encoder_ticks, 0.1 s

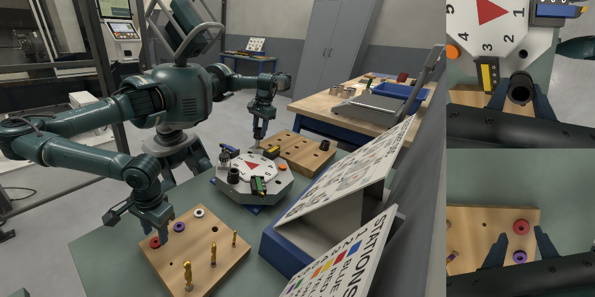R joints 110 89 -117 116 -92 84 -70, 351 -416 871, 0 0 -100, -99 -13 0, 47. L joints 91 43 -77 126 99 -100 -25, 342 136 969, 0 0 -100, -95 32 0, 40. Torso joints 335. Base. Camera 687 -593 1350, -51 69 -51, 79 61 4
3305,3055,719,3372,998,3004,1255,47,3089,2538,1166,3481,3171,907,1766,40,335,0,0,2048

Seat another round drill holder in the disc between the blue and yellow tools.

3305,3056,719,3373,998,3005,1254,47,3083,2481,1173,3474,3169,902,1639,30,336,0,0,2048
